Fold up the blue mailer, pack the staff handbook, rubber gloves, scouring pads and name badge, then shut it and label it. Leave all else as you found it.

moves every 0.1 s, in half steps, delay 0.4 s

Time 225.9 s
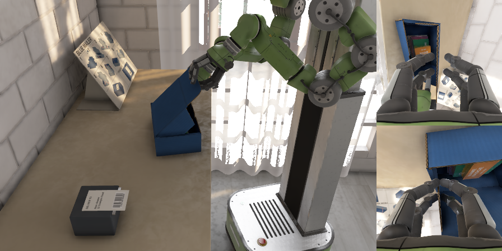C533 R489661548432572487511493401000t519495646i518508646m482507648r482493648e591632602 L504630514430570488431429488016t518516646i518484647m482484647r482516647e607627492

Lt500496501i500501500m500501500r500494500
Lt500496501r500495500
Lt500495500r500499499
Lt500497498i500508497m500508497r500494497
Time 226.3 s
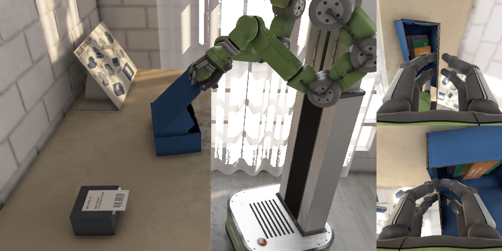C533 R489661548432572487511493401000t519495646i518508646m482507648r482493648e591632602 L504631514430570488431429488005t518511646i518490647m482489647r482510647e607627492

Lt500494496i500515494m500515494r500488494
Lt500491494i500519491m500520491r500483492
Li500517492m500518492
Lm500516492
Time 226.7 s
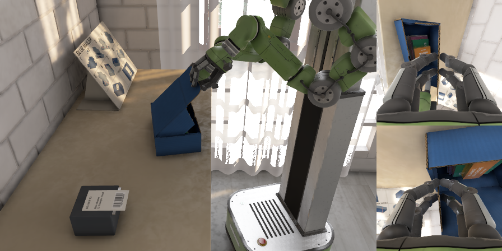C533 R489661548432572487511493401000t519495646i518508646m482507648r482493648e591632602 L504631514430570488431429488000t518507646i518492647m482492647r482506646e607627492

Rt500501500i500498500m500493497r500508497
R500500498501500502500t500486503i500512503m500508501r500493501
R500500498503498505500t500467504i500536504m500534502r500467502
R500498498503498503500t500449500i500548501m500545500r500452499
Rt500457498i500539498m500541498r500459497
Ri500521497
R506494501t500494499i500508498
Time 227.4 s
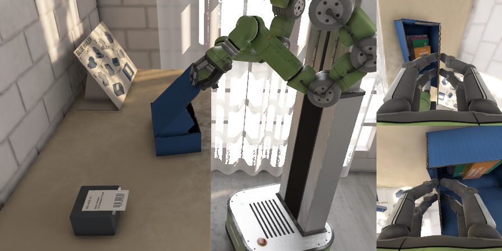C533 R489661548430571488512494401040t519473650i518530650m482526650r482475650e591633602 L504631514430570489431429488000t518506646i518493646m482492646r482506646e607627492

R523474506504498501500t500499500i500502499
R539454518506490500500
R535444542508474494500t500501500
R521446563509460488500
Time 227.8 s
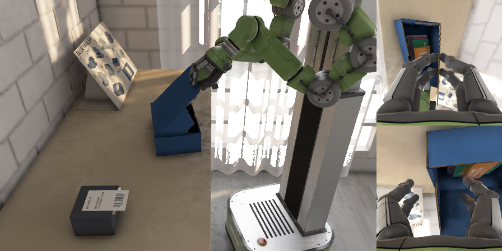C533 R490660548430571488512495401101t519441647i518558647m482557647r482443647e591632602 L504631514430570489431429488000t518506646i518493646m482492646r482506646e607627492

R500460572506450485500
R485472577504446483500
R500500498500500500500
hold
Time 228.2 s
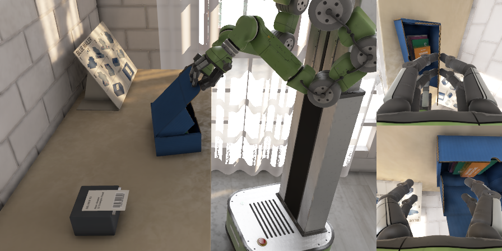C533 R496651556436574480529499404100t519442647i518559647m482558647r482442646e600627604 L504631514430570489431429488000t518506646i518493646m482492646r482506646e607627492

hold
hold
hold
R500500500
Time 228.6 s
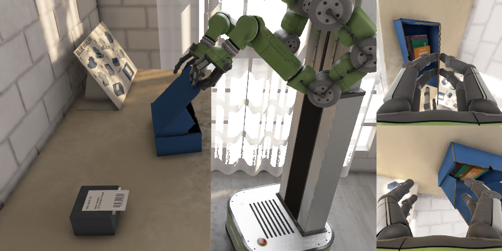C533 R495649559441577475539499408100t519442647i518559647m482558647r482442646e601626599 L504630513430570489431429488000t518506646i518493646m482492646r482506646e607627492

Re496510499 Le500498500
R500500500
hold
hold
hold
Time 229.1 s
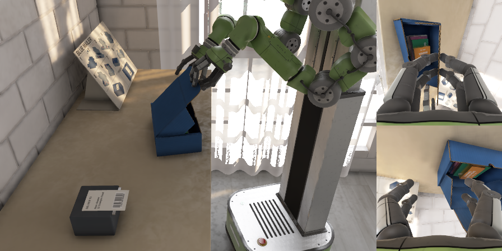C533 R495649559441577475538499407100t519442647i518559647m482558647r482442646e601627599 L504630513430570489431429488000t518506646i518493646m482492646r482506646e607626491

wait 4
R505504512510516501500e494510515 Le500498500
R510508525522536503500
R511512538532552506500 Lt500492496m500516492
R503514546536558503500
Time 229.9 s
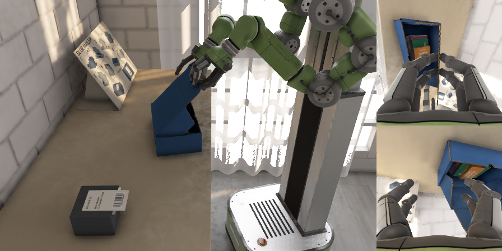C533 R495649560441577476537500407100t519442647i518559647m482558647r482442646e601627599 L504630513430570489431429488000t518506646i518493646m482492646r482506646e607626491

R463520540529540483500
R419526533516516461500
R395526531507502448500
R390520526500496444500
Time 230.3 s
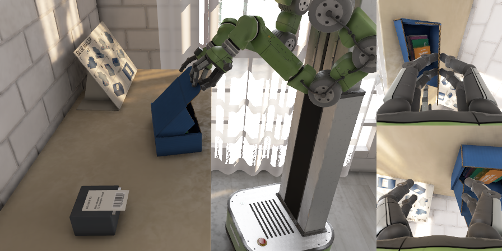C533 R497652568437577510506519402100t519442647i518559647m482558647r482442646e595628604 L504631514430570489431429488000t518507646i518493646m482492646r482506646e607626491

R396492505484492450500
R402464481469492459500
R412460457469492469500
R423472437477494478500
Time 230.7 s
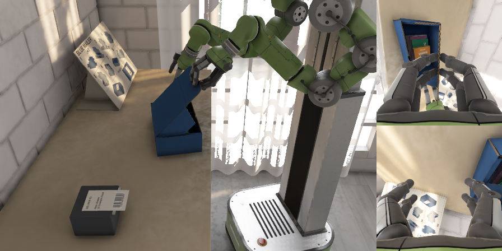C533 R478658574466592520508524403100t519442647i518559647m482558647r482442646e568625587 L504630514430570489431429488000t518507646i518493646m482492646r482506646e607626491

R436490418489498487500
R445502406496500493500
R458510399499500496500
R468514397501498496500
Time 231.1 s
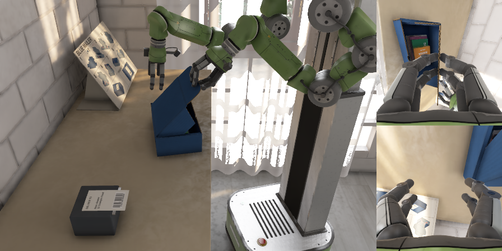C533 R460652566490599501516502401100t519442647i518559647m482558647r482442646e538612582 L504630513430570488431429488000t518507646i518493646m482492646r482506646e607626491

R492520395500498498500
R511526391499500498500 L500502500500500502500
R524530388499500498500 L498500500498500516500
R525534393499500496500 L496500501494500532500
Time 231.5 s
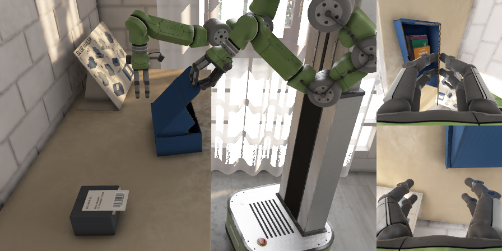C533 R449654543497600500517501401100t519442647i518559647m482558647r482442646e524606571 L504630513430570488431429488000t518507646i518493646m482492646r482506646e607626491

R523554411 L502508500490498549500
R521570435 L508518500489498561500
R523556467 L510524501488500565500
R523524489 L510526502488502563500
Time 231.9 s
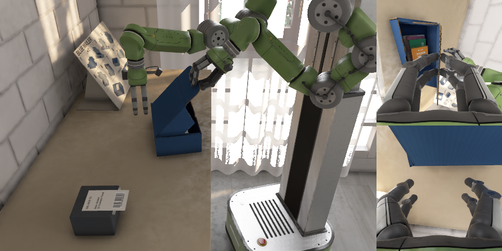C533 R453661521500600501517501401100t519442647i518559647m482558647r482442646e521605560 L503630513420558486443419489000t518507646i518493646m482493646r482506647e611628489

Re514524503 L509532506490502555500i500513494m500514494r500481491e522510470
R508502502i500499500 L506540508491502545500
L500548506494502532500
L491552504497502520500t500488495m500512495r500479489
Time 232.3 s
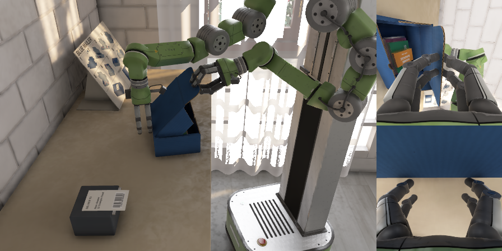C533 R457670514500600500517500401100t519442647i518559647m482558647r482442646e522609556 L504632513404523483478403496000t518509647i518494646m482494645r482508647e623633476

L483554502498500508500t500486494i500512494m500513494r500480490
L478550498
L484532500t500488495i500514493m500515493
hold
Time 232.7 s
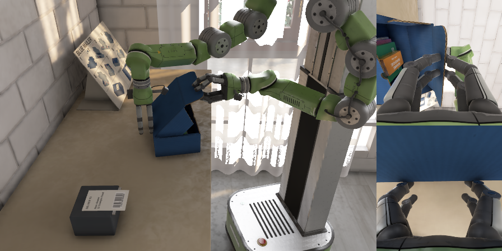C533 R457670514499600500516500401100t518442647i518558647m482558647r482442646e522610556 L505641513401497484503400500000t518510647i518496645m482496645r482509648e624636473

hold
Ri500500499 Li500518490m500518490r500482491
Lt500500501i500497500m500497500r500499500
L500504502
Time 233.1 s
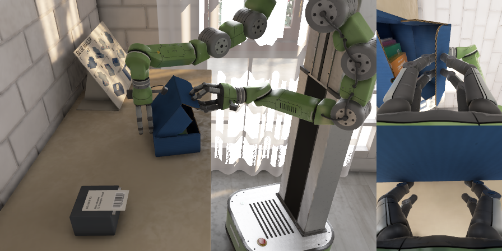C533 R457670514499600500516500401100t518442647i518558647m482558647r482442646e523610556 L503645513401496483504400500000t518508646i518493646m482493646r482509647e624638476

Lt500499500i500497500m500497500
Rt501501499 Li500497499m500497499r500498499
Li500497499
Ri500499501 Li500496500m500496500
Li500495501m500494501r500499499
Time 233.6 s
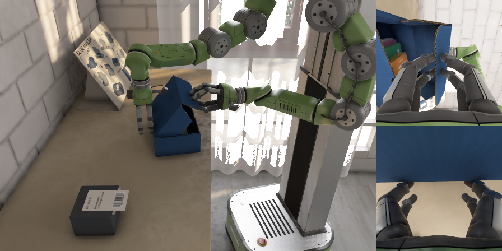C533 R457670515499600500516500401100t518442647i518558646m482558647r482442646e523610556 L503646513401497483503400500003t518509647i518490647m482490647r482510648e624638476

Rt500500501 Li500494502m500494502r500499500
hold
hold
L496506501502500492500i500489501m500489501
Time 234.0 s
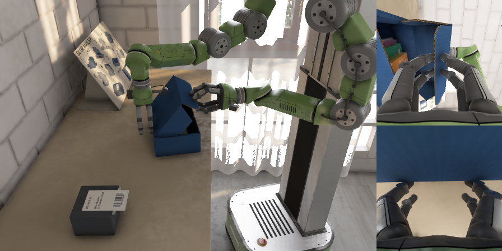C533 R457670515499600500516500401100t519442646i518558646m482558647r482442646e523610556 L503646513401497483503400500006t518509647i518487646m482487646r482509647e624638476

L490510499502500484500
L486510499502500474500i500489500m500489500
R504498501 L486508499505500464500i500489500m500489500
R504490501 L488508499507500456500i500489499m500489499r500499499
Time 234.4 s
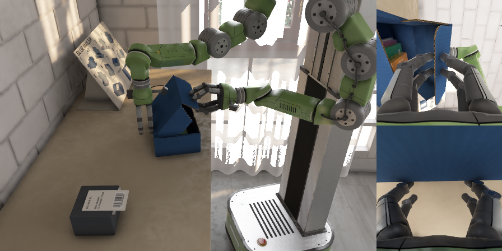C533 R457670515499600500516500401100t518442647i518558647m482558647r482442646e523610556 L502646513401499483501400500013t518509647i518480648m482480648r482510647e624638476

R502480500 L490508499507500454500i500489499m500489499
R506474500 L490506499507500454500i500490499m500490499r500498499
R512474501 L490502499506500458500
R520470503 L489498501504500468500r500499500
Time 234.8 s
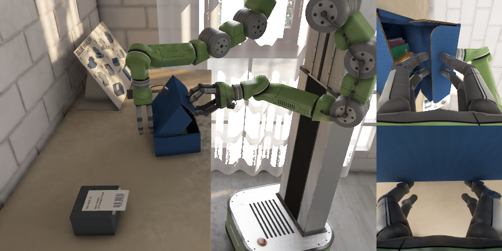C533 R457670515500600500516500401100t518442647i518558647m482558647r482442646e523610556 L500648513403518483483402497025t518508647i518467648m482468648r482511648e623635479

R530466505 L493498502504500476500
R535462507i500501500 L500502502502500482500
R537464507 L503504503501500486500
R533482506 L508510502502500482500
